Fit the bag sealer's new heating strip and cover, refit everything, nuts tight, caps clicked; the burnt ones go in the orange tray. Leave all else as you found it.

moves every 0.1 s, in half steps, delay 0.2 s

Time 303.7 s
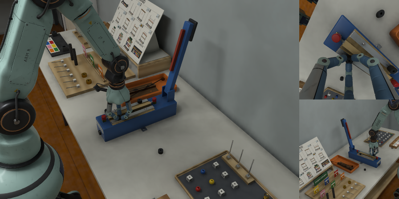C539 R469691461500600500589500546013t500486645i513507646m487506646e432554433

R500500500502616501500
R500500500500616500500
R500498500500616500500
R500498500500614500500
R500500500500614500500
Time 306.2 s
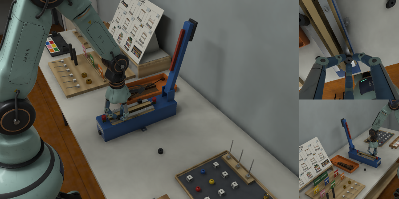C539 R469690461500600500484500401020t500482646i516509646m484509646e431554432

R498500499500384500500
R498500499500384500500i501501500m499501500
R500500500500384500500t500499501
R502500501502384501500t500499501i501501501
R500500500502384501500
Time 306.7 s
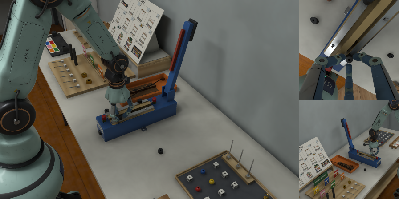C539 R469690461500600500579500438024t500480646i517510646m482510646e431554432

R500500500500384500500t500499500
R500500500501384498500
R500500500500386500500
R500500500500386500500
R500500500500386500500
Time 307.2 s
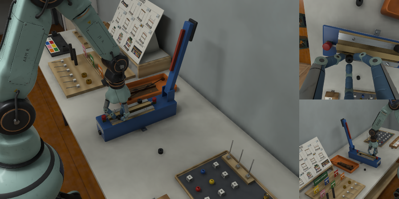C539 R469690461500600500591500541026t500479646i518511647m482510646e431554432

R500500500500384500500
R500500500500384500500
R500500500501384498500
R500500500501386498500
R500502500500384500500
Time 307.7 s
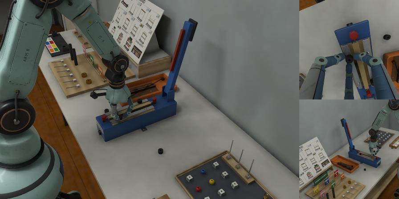C539 R469690461500600500508500600026t500479646i518511647m482510646e431554432

R500504500500388500500t500505500i495497500m504498500
R500504500500408500500
R500504500500434500500m504498500
R500502500500464500500t500505500i495497499m504498500
Rt500502499i496498498m503498499
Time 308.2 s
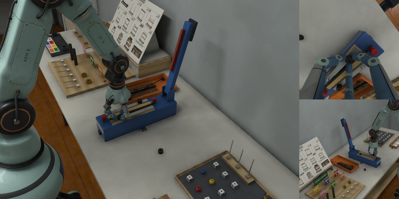C539 R469691461499600500427499569018t500483647i514508647m485508647e432554433

Rt500507497i490494495m510495495
Rt500512493i484490490m516492490
R500500500500504500500t500513493i482489489m518491489
R500500500498524499500t500513493m518491489
R500500500498550499500i482489489
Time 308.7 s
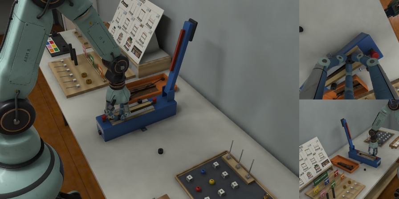C539 R469691461499600500424499566014t500485646i512508646m487507646e432554433

R499500502500578500500
R498500499500602500500
R498500499500614500500t500514493i481489488m518491489
R500500500500616500500t500515491i479488485m520490487
R500500500500616500500t500517491i477487484m522489486
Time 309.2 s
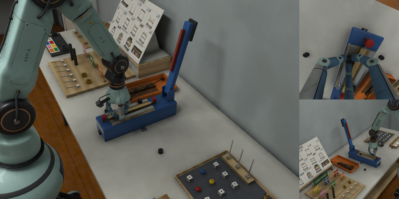C539 R469691461500600500490500599013t500485646i512507646m487507646e432554433

R500500500500614500500
R500500500500616500500t500515492i479490487m519489488
R500500500500616500500t500516491i476490485m520486486
R500500500500616500500t500514493i478494488m516486489
R500500500500618500500t500511495i481498491m512488492
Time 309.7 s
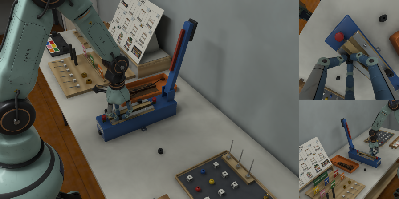C539 R469691461500600500583500556013t500486645i514503646m489510645e432554433

R500500500500616500500m512487492
R500500500500616500500t500513493i478495488m515486489
R500500500500616500500t500515491i477493486m518486487
R500500500500616500500t500517490i475491485m521486485
R500500500500616500500t500514492i478492487m518488487
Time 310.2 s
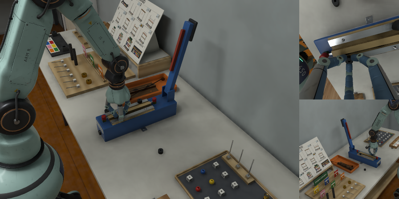C539 R469691461500600500589500454013t500486645i513507646m487507646e432554433

R501500498500616500500t500510495i482494490m514489491
R501500498500616500500i481494490
R498500499500616500500t500513494i479493488m516488489
R498500499500616500500t500511495i481494490m515489491
R498500499500612500500t500512494i480494489m515489490
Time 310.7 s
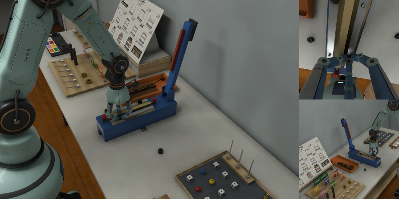C539 R469691461500600500501500400013t500485645i513507646m487507646e432554433

R498500499500592500500t500515492i478493487m518488488
R498500499499566502500t500512494i483494491m515490491
R498500499499536502500t500504498i494498497m505497497
Rt500499500i501501500m499500500
R498500499500502500500t500497500i503502500m497501500
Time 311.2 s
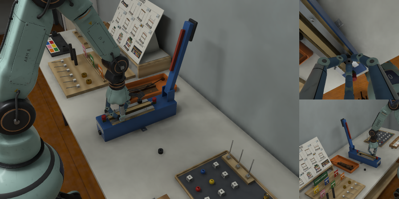C539 R469691461500600500434500424014t500485646i513506646m487508646e432554433

Rt500497500i503503500m497501500
R500500500
Rt500499500m498501500
hold
R500500500500496500500
R500496500500476500500
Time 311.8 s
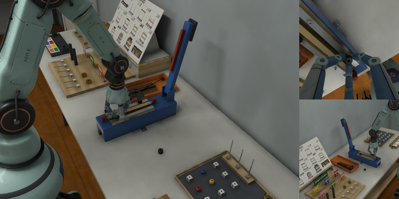C539 R469691461500600500434500425022t500481646i517509646m484509646e432554433

R500494500500452500500
R499494502501422498500i501501500
R500498500500400500500t500499500m499501500
R500500500500390500500
R500500500500388500500i501501500
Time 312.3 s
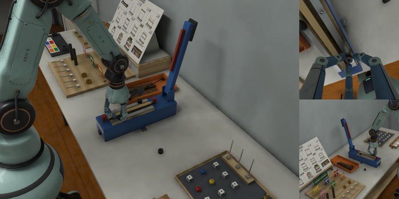C539 R469690461500600500473500404023t500481646i517509646m483509646e431554432

R500500500500388500500m499501501
R500500500500388500500t500499501
R500500500500386500500
R500500500500388500500
R500502500500388500500
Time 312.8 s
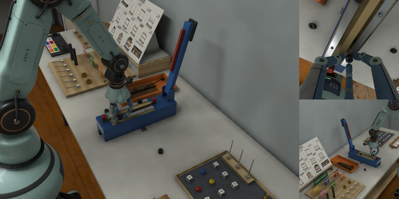C539 R469690461500600500569500428026t500479647i518510646m481511647e431554432

R500504500500392500500t500506500i496498500m505497500
R500506500500412500500
R500506500500436500500t500506500m505497500
R500502500500464500500t500504499i496498500m505497499
Rt500500499i496498500m501500499
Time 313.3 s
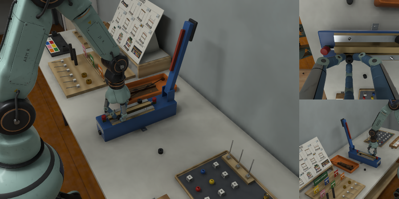C539 R469691461500600500599500513018t500484647i515509646m485509647e432554433

Rt500508496i492495496m510495495
Rt500515493i484490490m518490489
Rt500515493
R500500500500504500500
R502500501500524500500i485490490
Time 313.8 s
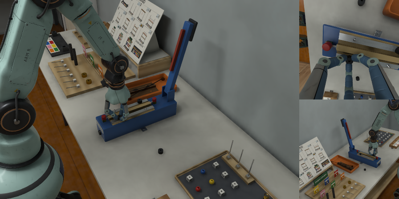C539 R469691461500600500597500523013t500486646i513508646m487507646e432554433

R502500501500546500500
R502500501500560500500i484491490
R502500501500568500500t500515492i481492488m518488488
R502500501500570500500t500517491i478492487m519486487
R500500500500570500500t500519490i476492485m521484485
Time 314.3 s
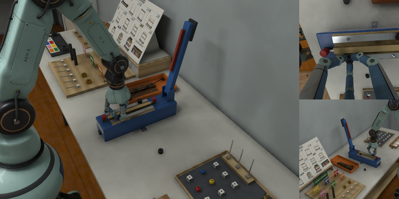C539 R469691461500600500598500481013t500486646i514505646m489509646e432554433

R501500498501570498500m520484485
R503500499501570498500t500518490i475493485m519482485
R502500501500570500500i473496485m517481486
R503500502500568500500i472499485m514479486
R504500501500552500500i470501484m512477486
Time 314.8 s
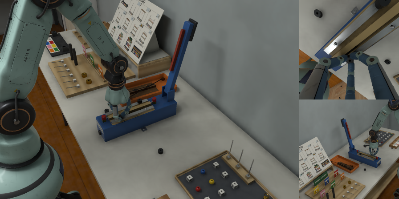C539 R468691461500600500567500425013t500487646i517500645m493512645e432554433

R500500500500478500500i469502484m512475486
hold
R501500498t501517491i469502484m512474485
hold
hold
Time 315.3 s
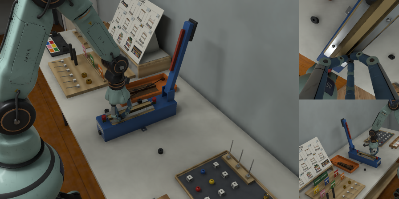C539 R469691461500600500565500424012t500487646i515503646m491511646e432554433

Rt501510495i483497491m511489492
Rt500501500i498500500m501499500
Rt500498500i502501500m498501500
Rt500496500i503503500m496501500
Rt500495500i503503500m495501500
R500502500i502503500
Rt500495501
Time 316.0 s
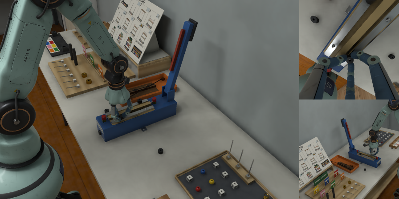C539 R469691460500600500565500424018t500486645i519503646m489512646e432554433

Rt500495501i499500500
Rt500494502
Rt500494502
hold
Rt500493503
hold
R499492502t500492503
R498474503
R490464518500498500500t500491503i500503500m498499500
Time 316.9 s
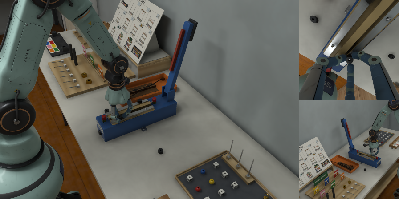C539 R469690460500600500565500424022t500483645i520505646m486513646e431554432

R474464545500494500500t500499500i500504500m497499500
R459476574500490500500t500501499i500505500m496499500
R448488593500486500500m497499500
R443506601500484500500
R444526600500484500500i500501500
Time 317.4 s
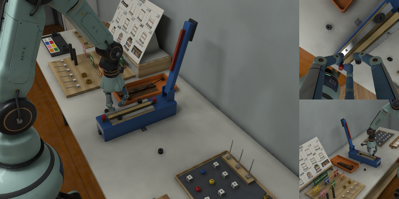C539 R461683475500600500570499429028t500477647i519510646m482512646e425552434

R452552584502484501500m499500500
R465580561502484501500i500501500
R480586537502488501500
R491570516502494501500
R499542504502496501500
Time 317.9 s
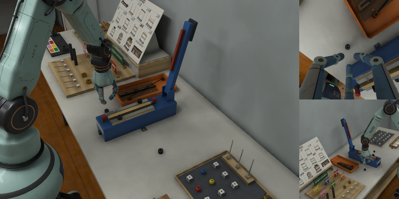C539 R450698494500600499579499439029t500477646i519511646m481512646e429562453

R501518498
hold
hold
hold
R500510500
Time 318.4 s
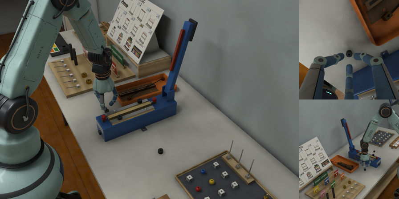C539 R450704495500600500580500440029t500477646i519511646m481512646e431565456

R500522500
R502528501
R502528501
R500526500
R498522499
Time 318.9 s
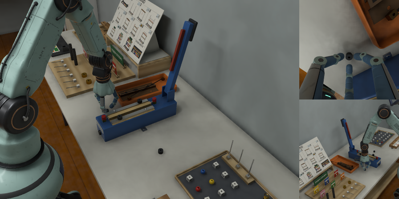C539 R450709495500600500580500440029t500477646i519511646m481512646e434568459

R500512500
hold
hold
Rt500505500i496498500m504497500
Rm508495500
Rm504498500
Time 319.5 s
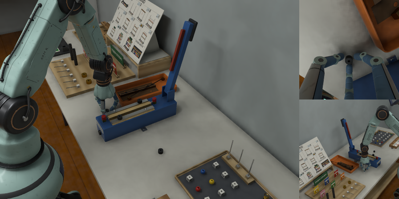C539 R450712495500600500580500440028t500478646i519511646m481511646e435570461

Rt500505500i496498500m504497500
Rt500505500i496498500m503498500
Ri496498500
Rt500502499i497498498m504498498
Rt500506496i492495495m509495494
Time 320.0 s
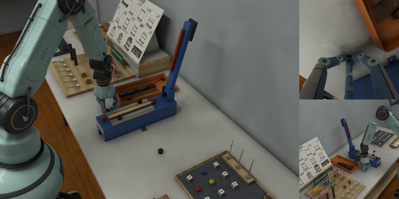C539 R450712495500600500580500440016t500484647i514509647m487508647e435570461

Rt500510494i487492492m514492491
hold
Rm512493493
hold
hold
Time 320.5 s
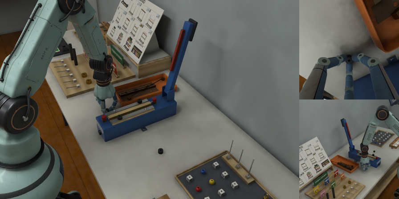C539 R450712495500600500580500440014t500485646i514508646m488507646e435570461

R500482500
R500464500500492500500
R498456499500464500500
R499458497500432500500
R501458498500410500500
R501458498500398500500
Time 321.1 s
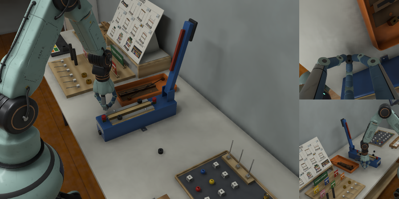C539 R450703494500600500593500464014t500485646i514508646m488507646e431565456

R502460497500394500500
R503462495500392500500
R505466493499392502500
R505468493500392500500
R506468492500392500500
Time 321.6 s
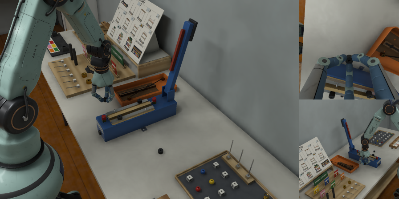C539 R450693493500600500582500557014t500485646i514508646m488507646e428559449

R506470487500392500500
R507472486500392500500
R509474484500390500500
R511478481498390499500
R513482477498390499500
